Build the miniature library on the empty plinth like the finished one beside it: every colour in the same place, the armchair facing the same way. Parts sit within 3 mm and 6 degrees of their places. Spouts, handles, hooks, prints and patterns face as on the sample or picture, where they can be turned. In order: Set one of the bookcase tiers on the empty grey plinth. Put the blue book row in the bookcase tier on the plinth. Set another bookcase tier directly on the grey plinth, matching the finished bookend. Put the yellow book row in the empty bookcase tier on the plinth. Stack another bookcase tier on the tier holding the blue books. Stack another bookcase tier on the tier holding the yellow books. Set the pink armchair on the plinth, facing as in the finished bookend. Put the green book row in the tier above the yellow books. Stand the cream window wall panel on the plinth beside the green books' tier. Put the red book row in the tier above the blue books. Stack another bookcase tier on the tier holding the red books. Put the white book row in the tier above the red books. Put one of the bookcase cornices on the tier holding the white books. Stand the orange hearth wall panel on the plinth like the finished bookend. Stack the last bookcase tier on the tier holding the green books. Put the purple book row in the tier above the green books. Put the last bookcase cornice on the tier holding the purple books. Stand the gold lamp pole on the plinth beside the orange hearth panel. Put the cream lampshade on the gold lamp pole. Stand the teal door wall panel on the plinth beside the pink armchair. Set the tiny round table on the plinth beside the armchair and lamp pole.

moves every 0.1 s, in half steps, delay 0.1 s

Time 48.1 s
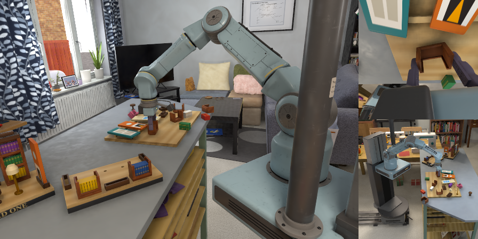C519 R468589485501600500509500600057e534493474

R498460479500510500500
R496458459500516500500
R496462434500522500500
R493466416500528500500e496462459
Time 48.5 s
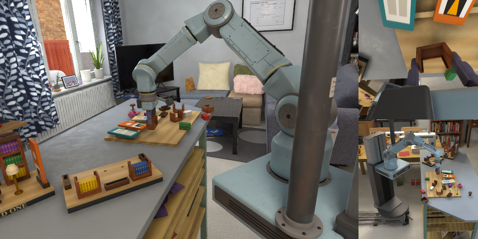C519 R468581480501600500516500599057e536487470

R493470403500530500500
R494474401500530500500
R494476401500530500500
R492476399498530499500
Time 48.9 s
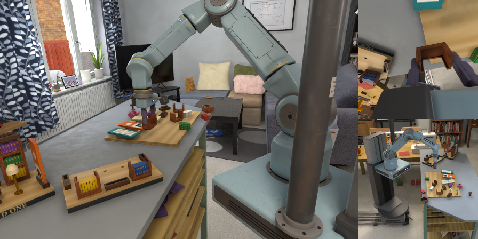C519 R467574458501600500540500592057e533477456

R494478400498530499500
R494480400500530500500
R492480399500530500500
R492482399498530499500e487484450
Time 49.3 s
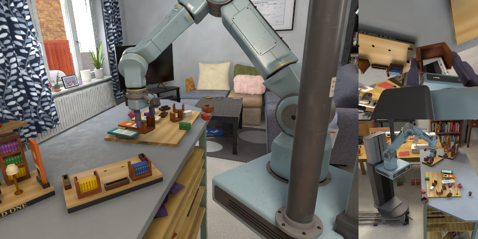C519 R465569436501600500560499580057e530471443

R494484400498530499500e486488451
R496488400500530500500e485488449
R496494402500530500500
R494502408500528500500
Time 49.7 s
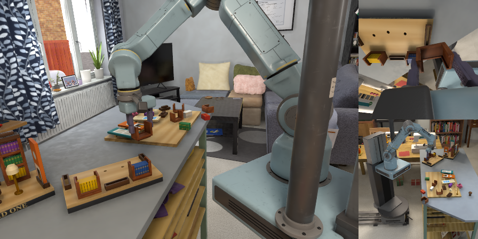C519 R464566414501600500577499564057e527468432

R496514427500522500500
R497526449500518500500
R500530475
R499528491
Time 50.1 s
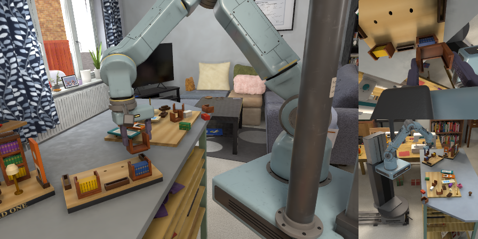C519 R463569401501600500585499552057e523469426

R500518500
hold
hold
hold
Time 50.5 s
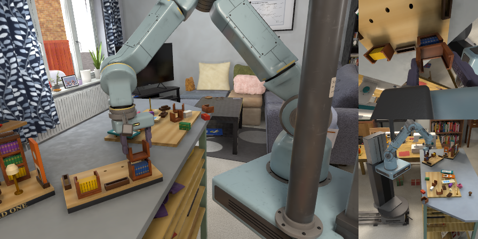C519 R463573400501600500586499551057e520471426

R500502500498502499500
R500506500
R499510502
R500512500
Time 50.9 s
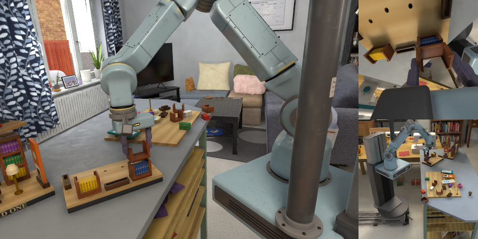C519 R463574400501600499586500551057e520471426

R502512501
R502512501
hold
hold
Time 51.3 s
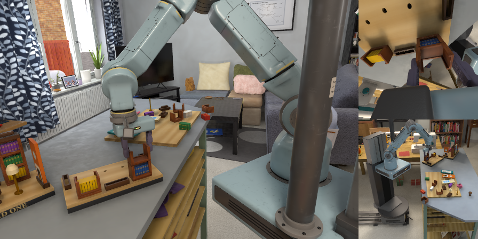C519 R463576400501600499586500551057e519472426

R498502499499500502511
hold
R500502500500500500500
hold
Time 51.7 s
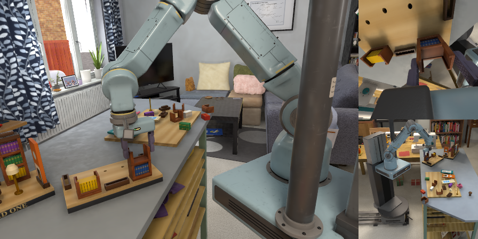C519 R463577400500600499586500551068e519472426

hold
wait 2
R496498499
R494494498
R497480497
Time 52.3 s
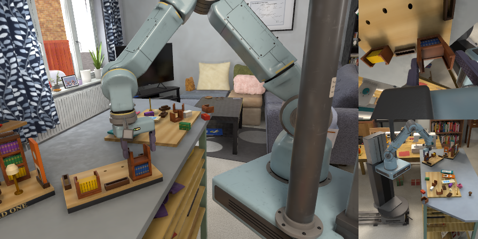C519 R462576400501600499586500551068e519472426

R500464500
R503456511
R505456525
R509466549500498500503e534486525
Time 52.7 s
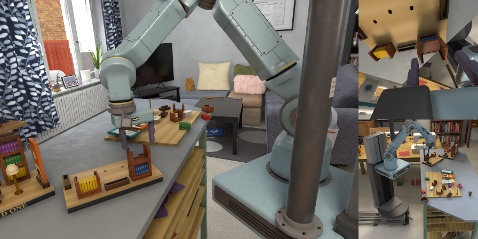C519 R463569401501600499586500551068e522470426

R516478576500496500500
R518492594500496500500
R520498601500496500500
R522502608500494500500
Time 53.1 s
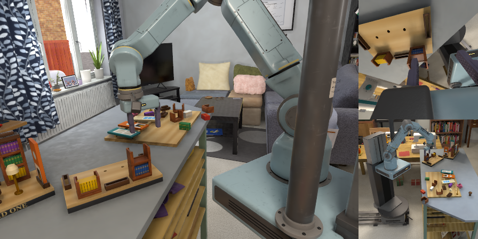C519 R466565418501600499585500553071e530467432

R522504608500494500500
R520506607500496500500
R519508605502496501500
R521508605502496501500e524512550
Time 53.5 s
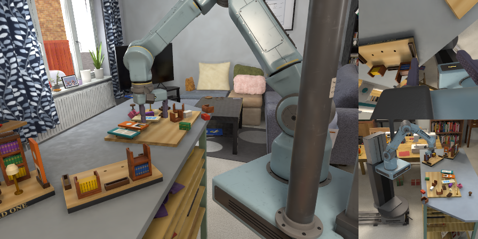C519 R471566444500600499582500557071e538468444

R522510608500496500500
R522512610500496500500
R521512605502494501500
R522510603502494501500
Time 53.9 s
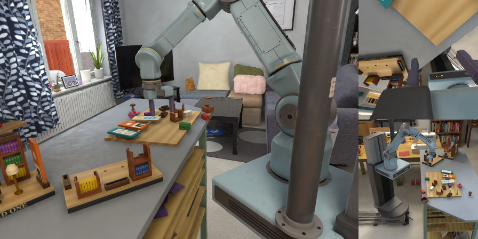C519 R476568465500600499581500559071e541470453

R520512607500496500500
R520514607501496498500
R521514605500496500500
R521514605500496500500
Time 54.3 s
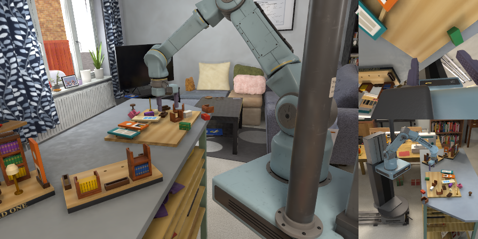C519 R480570488501600499578500562071e545476463

R521518605500496500500e513540550
R520520603502496501500e511544550
R521522599502496501500e508546547
R519526586502496501500
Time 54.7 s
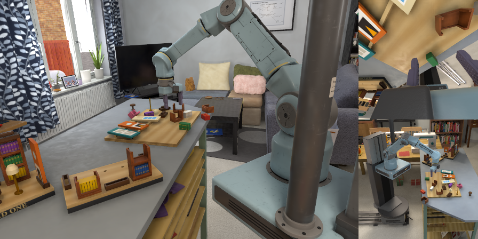C519 R486575513501600499576500565071e548487476

R514532567
R509534538500498500500
R501530515
R499516504
